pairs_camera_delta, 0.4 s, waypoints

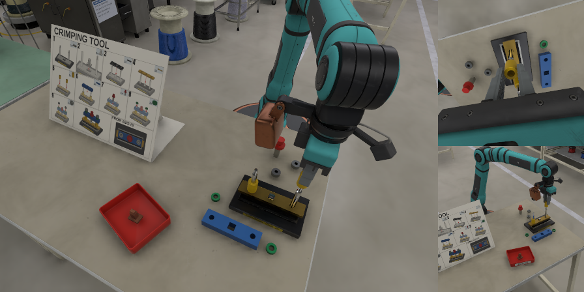R 179 58 500, -3 69 73, -44 65 -63, 23. Base. Camera 564, 3 -69 -73

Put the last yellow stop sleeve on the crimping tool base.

position x=-1 y=+33 z=+35 rotation rx=-0.1 ry=-0.1 rz=+0.1 grip=-23 | base forward=+0 left=+0 turn_left=+0.0
